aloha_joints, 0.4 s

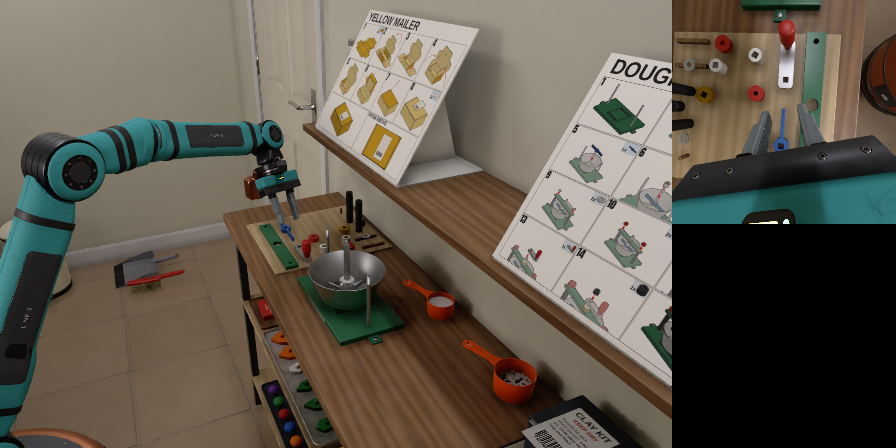R joints -37 27 77 -27 85 -71, 780 415 78, 15 -44 -88, -92 -38 3, 37. Base. Camera 557 -900 722, 23 86 -45, 96 -27 -2
[-0.643, 0.469, 1.345, -0.464, 1.492, -1.247, 0.33, 0.000, 0.000, 0.000]

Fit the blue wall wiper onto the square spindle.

[-0.700, 0.584, 1.191, -0.434, 1.629, -1.009, 0.33, 0.000, 0.000, 0.000]
